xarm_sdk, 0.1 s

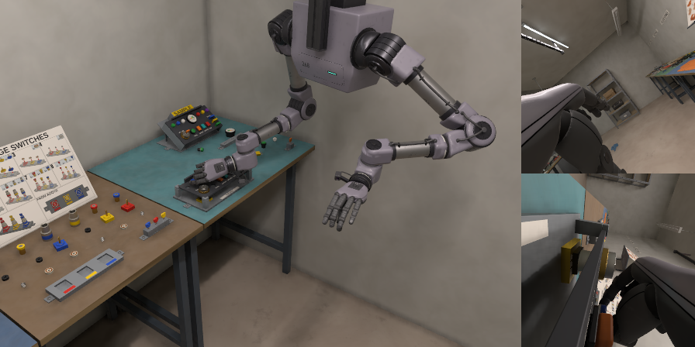R 410 -309 69, 51 -76 -41, 86 45 24, 5, tips 14 31 124, 21 59 125, 5 45 63, -12 43 56, -28 40 51. L 378 374 228, 60 22 -77, -72 -26 -64, 96, tips 15 12 123, 26 -105 124, 5 -106 125, -16 -106 122, -40 -102 103. Base. Camera 1211 1053 981, -56 -67 -49, -77 64 1
right.set_servo_cartesian([409.6, -309.0, 69.1, 149.9, 61.7, 90.6])
right.set_gripper_position(47)
right.move_thumb(14.5, 31.2, 123.7)
right.move_index(21.5, 58.6, 125.2)
right.move_middle(5.0, 44.5, 62.7)
right.move_ring(-11.8, 42.9, 55.5)
right.move_little(-27.7, 39.9, 50.9)
left.set_servo_cartesian([378.5, 373.5, 227.5, -140.0, -0.1, -70.2])
left.set_gripper_position(850)
left.move_thumb(15.0, 12.0, 123.1)
left.move_index(25.9, -105.5, 124.4)
left.move_middle(5.0, -106.2, 125.3)
left.move_ring(-16.1, -106.3, 121.7)
left.move_little(-39.7, -102.0, 103.2)
base.move(0.0, 0.0, 0.0)

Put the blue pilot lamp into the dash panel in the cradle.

right.set_servo_cartesian([409.5, -308.9, 66.2, 149.9, 61.8, 90.6])
right.set_gripper_position(0)
right.move_thumb(17.1, 43.1, 120.8)
right.move_index(20.5, 46.3, 120.3)
right.move_ring(-11.6, 42.1, 56.2)
right.move_little(-27.5, 40.0, 50.9)
left.set_servo_cartesian([378.4, 373.4, 227.4, -140.0, -0.1, -70.2])
base.move(0.1, -0.2, 0.0)
